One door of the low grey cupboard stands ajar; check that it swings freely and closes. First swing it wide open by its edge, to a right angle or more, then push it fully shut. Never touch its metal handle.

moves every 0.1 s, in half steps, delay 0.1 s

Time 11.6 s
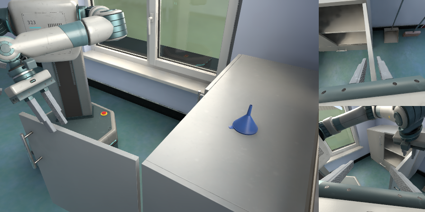C534 R365601437583541537529525408128e258625454 L421623398544587476456498410036e458561467

L478474455479500511464
L475504445475500511500
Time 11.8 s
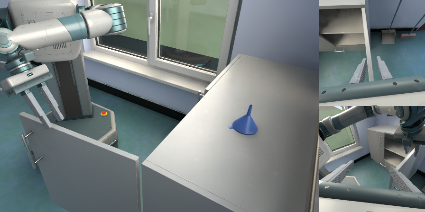C534 R365601437583541537529525408128e258625454 L420618395542586472456493411036e457557468

L477534451479500511500
L482558467
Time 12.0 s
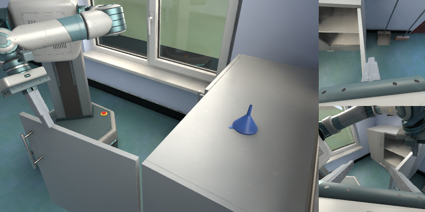C534 R365601437583541537529525408128e258625454 L417619390539585466456484411000e457557468

L497570482492502504500
L514566493
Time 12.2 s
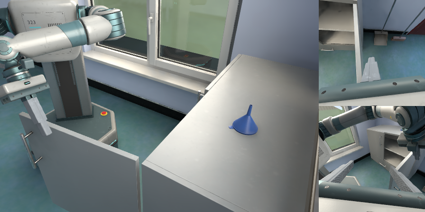C534 R365601437583541537529525408128e258625454 L416625387538585463457481412000e456561467

L527550511
L530526529
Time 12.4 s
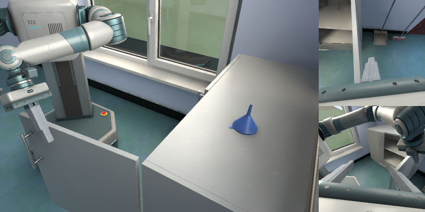C534 R365601437583541537529525408128e258625454 L417631387537585462456479412000e457564466

L531508548502500498500
L531500564504500498500
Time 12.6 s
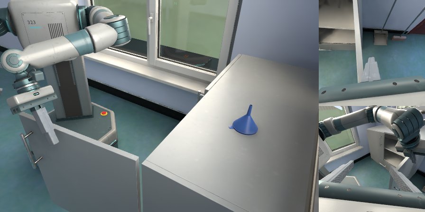C534 R365601437583541537529525408128e258625454 L420633390537585461456479413000e463566468

L540498580508500496500
L553498591510502493500e560484533
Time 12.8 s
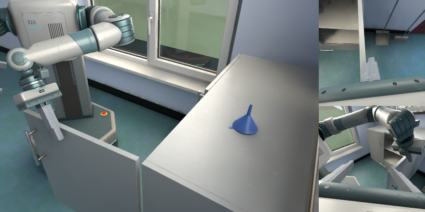C534 R365601437583541537529525408128e258625454 L422633395538585462456481412000e465566469

R502498502 L565500599512502493500
L573500600514502491500
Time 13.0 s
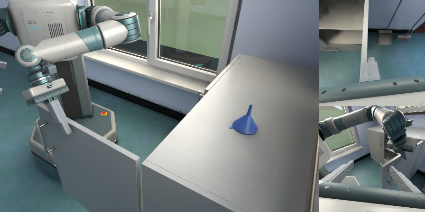C534 R365601437583541537529525408128e258625454 L429633405539585465455485412000e473564474

L583500598514502491500
L589500592516504491500
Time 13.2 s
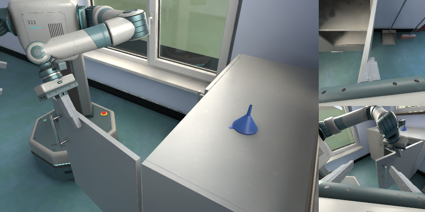C534 R365601437583541537529525408128e258625454 L434633411541585467454488412000e477563476

L596500583516502491500
L602500575514502493500
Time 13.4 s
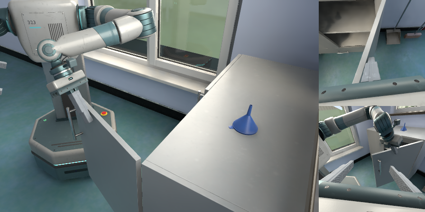C534 R365601437583541537529525408128e258625454 L442633419543585470452493412000e483562480

L607498565510502493500e576494570
L611498556506502496500
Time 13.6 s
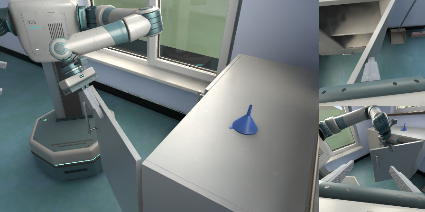C534 R365601437583541537529525408128e258625454 L451633425544585473452498412000e490562486

L615498548502502496500
L616498540502502498500
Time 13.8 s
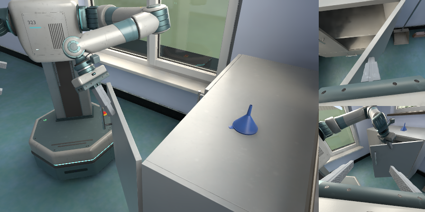C534 R365601437583541537529525408128e258625454 L460633429545585474451499413000e497562493

L620498530500504498500
L619498520e560512585
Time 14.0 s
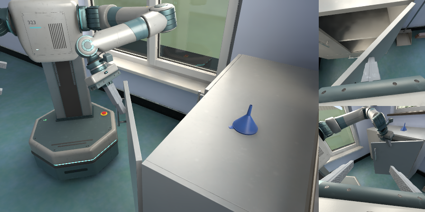C534 R365601437583541537529525408128e258625454 L471633432546585474450500413000e504563500

L621498512e552508581
L622498502500502498500e544506574
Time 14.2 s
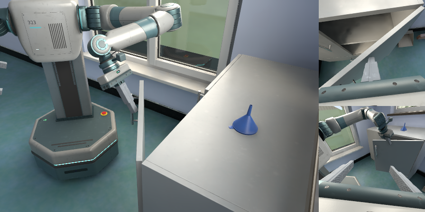C534 R365601437583541537529525408128e258625454 L484633434545585473449500414000e513564512

L620498494500502498500
L613496484498504498500
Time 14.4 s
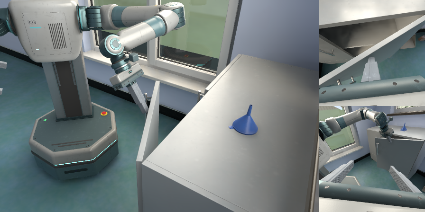C534 R365601437583541537529525408128e258625454 L492633434545585473449500414000e515564515

L599498481
L585498478498502498500
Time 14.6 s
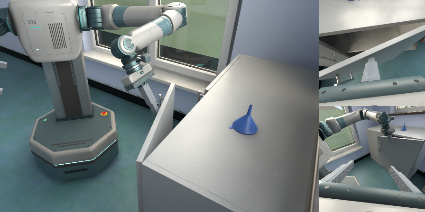C534 R366601437583542537529525408128e258625454 L502633432545585472448500415000e517565520

L569496476
L559496479
